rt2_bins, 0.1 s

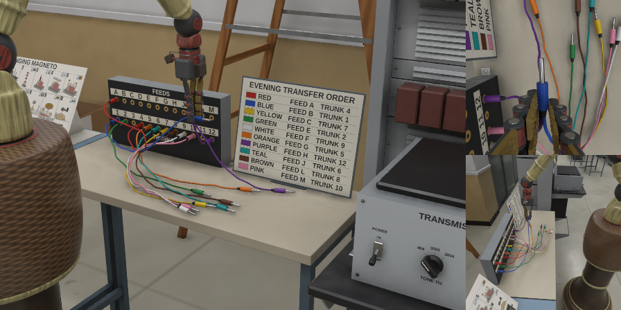R 651 -22 218, 2 -2 -100, -99 -14 -1, 12. Base. Camera -638 -1324 803, 70 62 -36, 66 -75 -1

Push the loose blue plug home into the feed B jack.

0 126 130 131 128 129 110 255 128 128 128
